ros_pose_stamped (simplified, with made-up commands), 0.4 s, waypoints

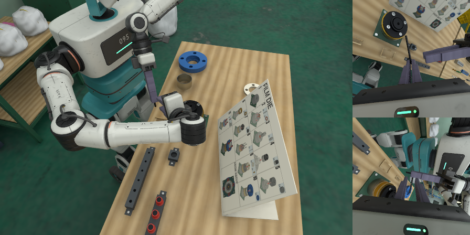R 389 -96 252, -75 43 -50, -44 25 87, 26. L 336 -79 230, 38 -28 -88, 72 -50 48, 5. Base. Camera 734 -472 824, -37 49 -79, 82 58 -3
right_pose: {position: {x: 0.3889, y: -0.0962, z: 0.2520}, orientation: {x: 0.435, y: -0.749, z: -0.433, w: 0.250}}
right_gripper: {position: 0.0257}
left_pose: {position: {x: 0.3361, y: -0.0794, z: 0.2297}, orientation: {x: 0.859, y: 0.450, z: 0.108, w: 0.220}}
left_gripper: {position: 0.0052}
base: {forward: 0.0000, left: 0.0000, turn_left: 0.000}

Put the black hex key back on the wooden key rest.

right_pose: {position: {x: 0.3742, y: -0.0610, z: 0.2441}, orientation: {x: 0.434, y: -0.750, z: -0.433, w: 0.248}}
left_pose: {position: {x: 0.3291, y: -0.0878, z: 0.2319}, orientation: {x: 0.832, y: 0.489, z: 0.126, w: 0.229}}
left_gripper: {position: 0.0000}
base: {forward: -0.0001, left: 0.0001, turn_left: 0.000}
